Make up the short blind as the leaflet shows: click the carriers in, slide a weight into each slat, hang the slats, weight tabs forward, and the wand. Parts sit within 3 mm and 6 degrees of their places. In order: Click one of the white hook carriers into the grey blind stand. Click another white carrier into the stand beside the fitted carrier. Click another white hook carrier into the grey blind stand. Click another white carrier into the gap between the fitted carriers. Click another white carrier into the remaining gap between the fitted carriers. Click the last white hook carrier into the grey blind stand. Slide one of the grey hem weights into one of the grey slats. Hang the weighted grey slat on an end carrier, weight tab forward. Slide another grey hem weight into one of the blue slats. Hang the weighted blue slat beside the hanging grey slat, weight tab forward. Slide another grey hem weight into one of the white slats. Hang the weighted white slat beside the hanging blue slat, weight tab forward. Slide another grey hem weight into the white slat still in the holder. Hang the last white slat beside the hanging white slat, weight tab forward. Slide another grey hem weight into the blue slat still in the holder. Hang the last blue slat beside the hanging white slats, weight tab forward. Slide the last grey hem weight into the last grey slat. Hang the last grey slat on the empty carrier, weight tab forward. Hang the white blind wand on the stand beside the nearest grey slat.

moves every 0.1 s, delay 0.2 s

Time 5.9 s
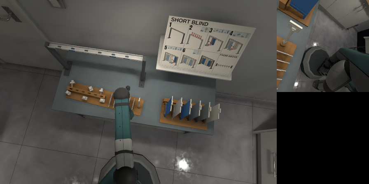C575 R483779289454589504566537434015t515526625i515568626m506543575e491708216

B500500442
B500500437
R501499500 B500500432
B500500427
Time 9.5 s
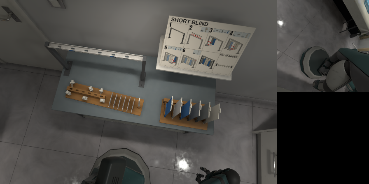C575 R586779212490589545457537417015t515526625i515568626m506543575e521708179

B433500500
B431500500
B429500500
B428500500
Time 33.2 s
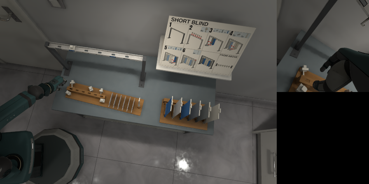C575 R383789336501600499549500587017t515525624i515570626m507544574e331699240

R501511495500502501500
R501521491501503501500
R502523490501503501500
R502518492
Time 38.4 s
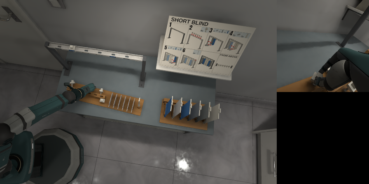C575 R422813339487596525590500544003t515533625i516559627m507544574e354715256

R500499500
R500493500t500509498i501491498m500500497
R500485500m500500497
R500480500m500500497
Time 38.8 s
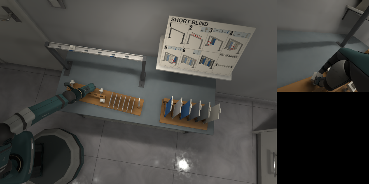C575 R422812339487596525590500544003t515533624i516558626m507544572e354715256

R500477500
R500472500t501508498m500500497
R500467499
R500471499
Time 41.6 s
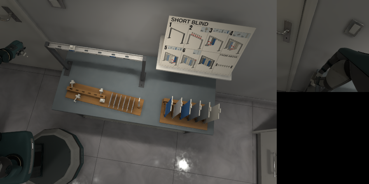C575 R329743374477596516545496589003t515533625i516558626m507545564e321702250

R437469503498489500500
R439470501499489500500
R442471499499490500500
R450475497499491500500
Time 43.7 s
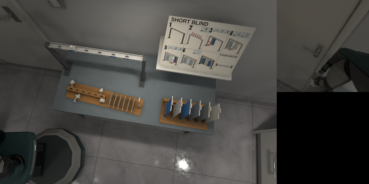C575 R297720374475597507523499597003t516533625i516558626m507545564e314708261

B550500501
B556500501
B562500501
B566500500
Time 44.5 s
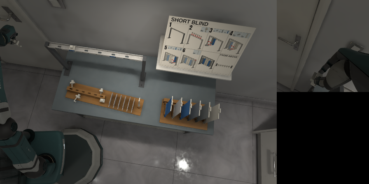C575 R345720375475597507523499597003t516533625i516558626m507545564e359708262

B566500500
B562500500
B556500500
B550500500
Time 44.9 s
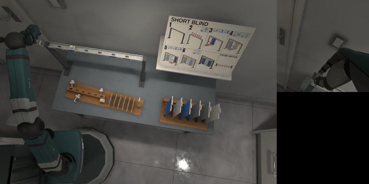C575 R377720377475596507523499597003t516533625i516558626m507545564e395708264

B543500501
B534500501
B525500500
B516500500
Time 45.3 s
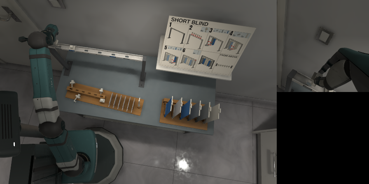C575 R394720377474596507523499597003t516533625i516558626m507545564e411708264

hold
hold
hold
R490504503500498500500 B501500500
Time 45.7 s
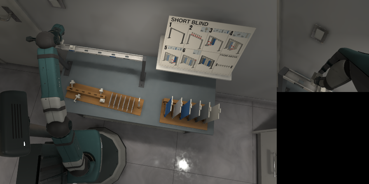C575 R399720377475596507523499597003t516533625i516558626m507545564e418708265

R480508507500497500500
R476509508500497501500
R480508506500498501500
R489504502
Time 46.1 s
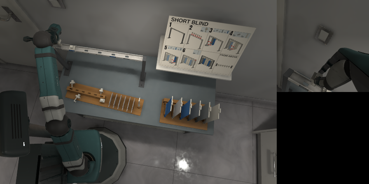C575 R394722379474596506520499598003t516533625i516558626m507545564e417709266

R496501501500499500500
hold
hold
hold
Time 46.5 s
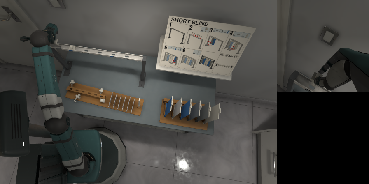C575 R390724380474596505518499598003t516533625i516558626m507545564e415711268

hold
R500503500500498498500
R499506500500496497500
R499509500500496497500
R499510500
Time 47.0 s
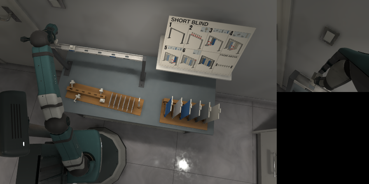C575 R390725380475597505516499599003t516533625i516558626m507545564e415711269

R500509499500500500500
R500506499
R500504500
R500503500
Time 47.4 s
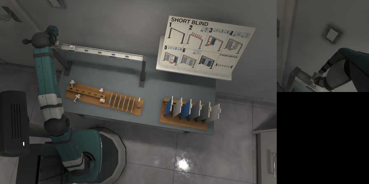C575 R390729380477597504514499599003t516533625i516558626m507545564e415710267

hold
hold
hold
R500499500
R500496500
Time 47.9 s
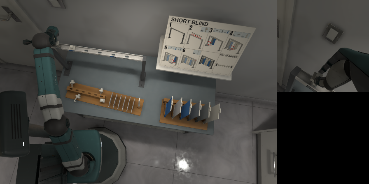C575 R390729380477597504514499599003t516533625i516558626m507545564e415709266

R500496500
R500497500t500508497i501492497
hold
R500500500
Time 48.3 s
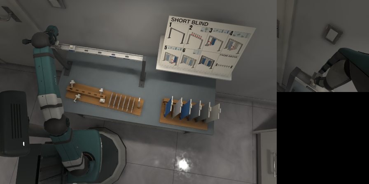C575 R390728380477597504514499599003t516533625i516558626m507545564e415710267

hold
hold
R501500500
R501502500500501501500
R500503500
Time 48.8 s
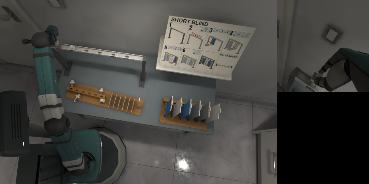C575 R390728380477597504514499599003t515533624i516558626m507545564e415710267

R500503500
R500503500
R500503500
R500503500
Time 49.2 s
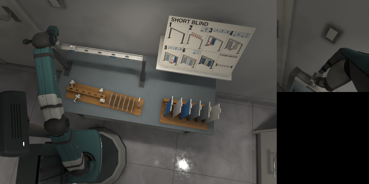C575 R390729381476597504515499599003t515533624i516558626m507545564e415710267

R500503500500500500500
hold
hold
R500499500
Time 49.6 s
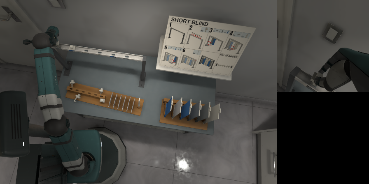C575 R390729380476597505515499599003t515534624i516558626m507545564e416709266

R500495500
hold
R500497500
hold
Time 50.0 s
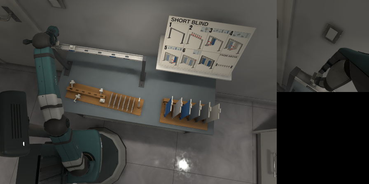C575 R390728381476597505515499599003t515534624i516558626m507545564e415710267

hold
R501501499501501501500
R502501499
R502502499501501501500
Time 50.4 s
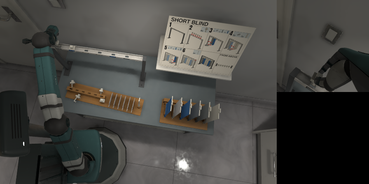C575 R390728381476597505515499599003t515534624i516558626m507545564e415709266

R501503500
R500504500
R500503500
hold
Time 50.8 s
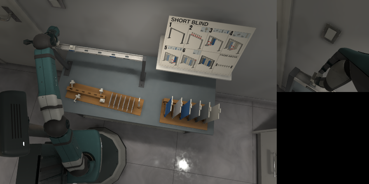C575 R391729380475597506516498599003t515534624i516558626m507545564e416709265

hold
R500500499
hold
hold
R500504500
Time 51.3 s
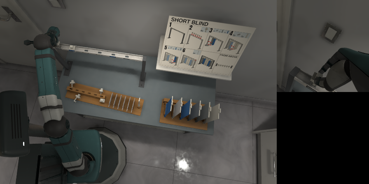C575 R390730380475597506516498599003t515534624i516558626m507545564e416708265

R501508499501501501500
R501509499
R501508499
R501508501
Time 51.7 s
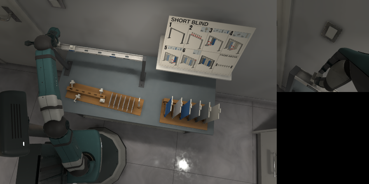C575 R391732380474596507517498599003t515534624i516558626m507545564e416707263

R501508501
R501504500
Rt501506499i501494499
R500501500t500502500i500498500
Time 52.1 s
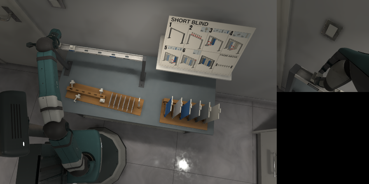C575 R391734380474596508517497598003t515534624i516558626m507545564e416707262

Rt500499500i500501500
Rt500497500i500503499
Rt500495499i500505499
Rt500493500i499508499m500500502
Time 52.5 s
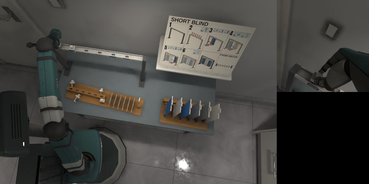C575 R391734380474596507517497598004t515533624i516559626m507545564e416707262

Rt500496500i499506500m500497505
Rt500499500i499503500m500499504
R500499500t500501500
R500492500500499499500i500499500m499500502
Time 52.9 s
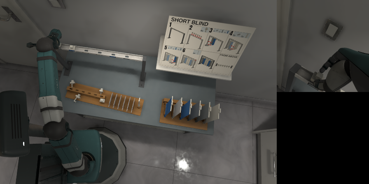C575 R391734380474596507517497598013t515527624i515566625m507543568e416707262

R500486500499499499500
R500489500m500500502
Rm500500502
Rm500500502
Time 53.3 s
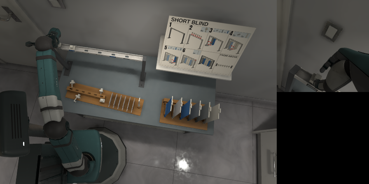C575 R391731380475597506516498599012t515528624i515566625m506543570e416708264

Rm500500502
Rt500504500i500495500m500501503
hold
Rt500504500i501494500
Rt500503500i501494500
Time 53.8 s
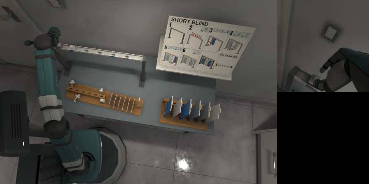C575 R391730380475597506516498599009t515529624i515564626m506543573e416708264

Rt500503500i501494500
Rt500503500i501494500
Rt500503500i501494500
Rt500504500i501495499
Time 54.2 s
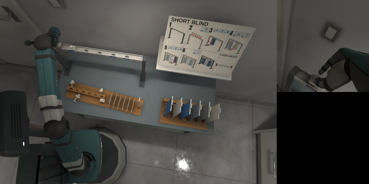C575 R391730380475597506516498599002t515533624i516557626m506544574e416708264

Ri500496499
Rt500504500
R500500500t500504500
R500502500t500504500
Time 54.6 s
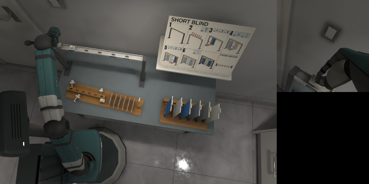C575 R391730380475597506516498599000t515537624i517551625m506544574e416708264

R500504500t500505500
R500507500t500504499i501496499
R500511500t501509496i502489496m500500497
R500515501t501514494i503482493
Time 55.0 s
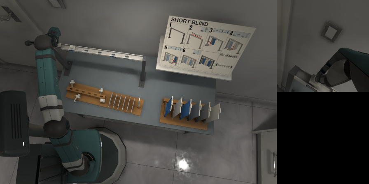C575 R391731380475597506516498599000t516541625i516552626m506544574e416708264

R500518501t501515494i503482493m500500497
R500518501m500500497
R500518501m500500497
R500518502m500500497
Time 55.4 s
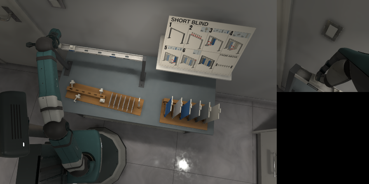C575 R391734380475597507516497599000t516541624i517551626m506544571e416707262

R500520502m500500497
R500521502m500500497
R500519503m500500497
R500513503m500500497
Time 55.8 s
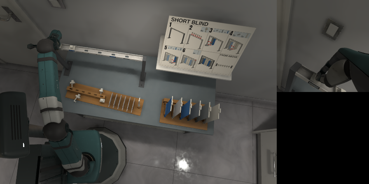C575 R391735380475596508516496599000t516542623i517551626m506544567e417706261

R500504503
R500495503m500501498
R500486501
R500482499t501513495i503487495
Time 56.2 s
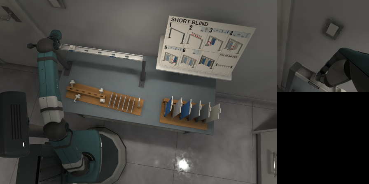C575 R391735380475597506516498599000t516541624i517550625m506544564e416707263

R500486499t501510497i502492497m500500501
R500493501i500492497m500500502
R500497500t500509498i497494498m500499503
Rt500508498i499496498m500499503
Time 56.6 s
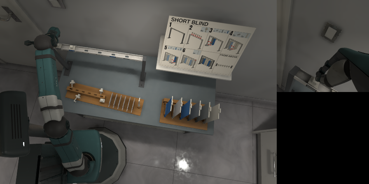C575 R391729380475597506516498599000t516540624i520549625m506545563e416708265

Rt500509498i500495498m500499504
Rt502518493i503483493m500500501
R501500499t501509497i502491497m500500497
R505500493496505503500t501503499i501496499m500500497
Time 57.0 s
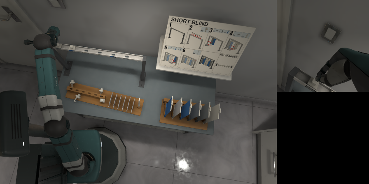C575 R391729380475597506516498599000t515541625i517552626m506544567e416708265

R511500486492510506500t500502499m500500499
R519500477487517509500t500501499i500498499m500500502
R526502470483523511500t500497499i499503500m500500506
R533507467482528511500t500493499i499509500m500500506
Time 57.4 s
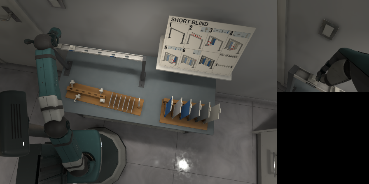C575 R393729377471596503523504597000t515541625i517552626m506544565e417708264

R538513467482531511500t500496500i499508501m500500506
R541520469483532510500t500494500i499509499m500500504
R542525472483533509500t500495500i499507499m500500503
R543529474484534508500i499505500
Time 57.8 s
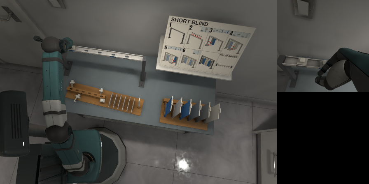C575 R407733362453588494559536572001t515535624i516558626m506544572e422703256

R542532477485534507500t500495500i499505500
R541534477485535506500
R540535477485535505500t501496500i500504500
R538535477486535504500
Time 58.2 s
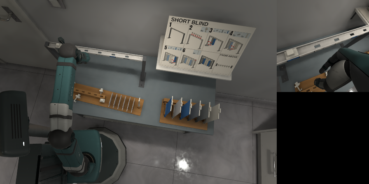C575 R424745352442581502579556526009t514530624i515564625m506544574e426701253

R536536476486535503500t501497500i500504500
R533536476485535502500
R531536475485535501500
R529535476484535500500
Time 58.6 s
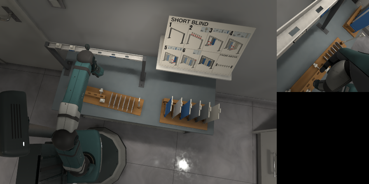C575 R438758344442580514577560478014t515527624i515568625m506544574e429701252

R526535476484534499500
R523535481484534497500
R520533486483532496500
R515529493485528496500
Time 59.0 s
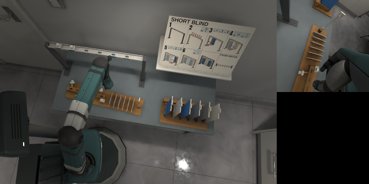C575 R452774334452584523553549431016t516525624i515569625m506544574e434703255

R511523499487522495500
R507516501490516496500
R505511502494511497500
R503506501497505498500
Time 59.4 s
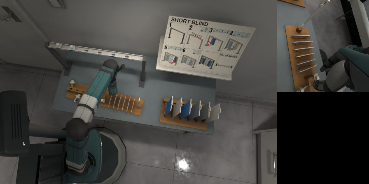C575 R461787330468593520518527405016t516525624i515569625m506544574e440710265

hold
R499500500500500500500
hold
B499500500
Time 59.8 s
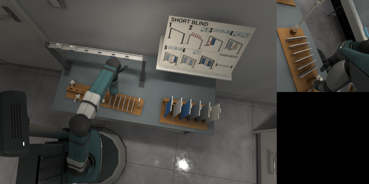C575 R462790331472594518512522403016t516525624i515569625m506544574e441711267

B490500499
B475500496
B460500494
B451500492
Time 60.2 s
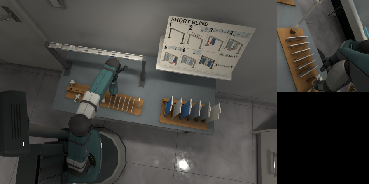C575 R461790331472594519512523403016t516525624i515569625m506544574e439711267

B450500492
B458500492
B472500495
B488500498
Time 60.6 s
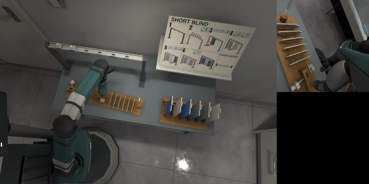C575 R442789329472594519510523403016t516525624i515569625m506544574e417711265

hold
R502500499
hold
hold
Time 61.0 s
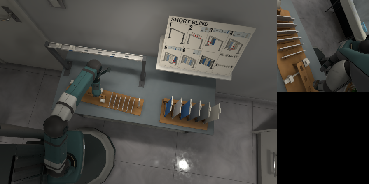C575 R438790328472594519509523403016t516525624i515569625m506544574e414711265

hold
R501501499499501500500
R503506494496506499500
R507511488492512497500
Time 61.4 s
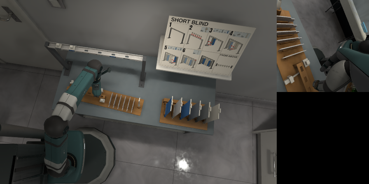C575 R438789328472594519509523403016t516525624i515569625m506544574e414711265

R510516483489517496500
R511518482487518495500
R509515485488515496500
R506511490492511497500
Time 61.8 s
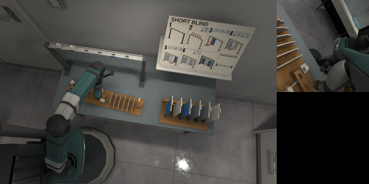C575 R441794324479597513494512401016t516525624i515569625m506544574e417713266

R503505495496506498500
hold
R499500500
hold
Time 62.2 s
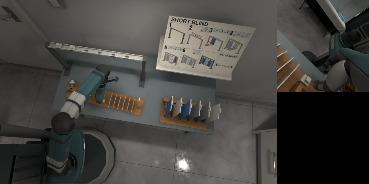C575 R444799319485599504478501403016t516525624i515569625m506544574e420716269

R499501500
R499509500
R499517500
R498521500
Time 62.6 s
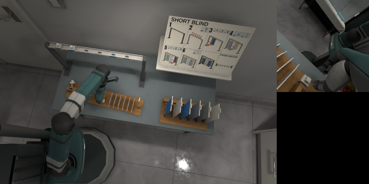C575 R444799319485599504478501403016t516525624i515569625m506544574e420716269

R498520501500500500500
R498516501
R499513500500500500500
R499511499
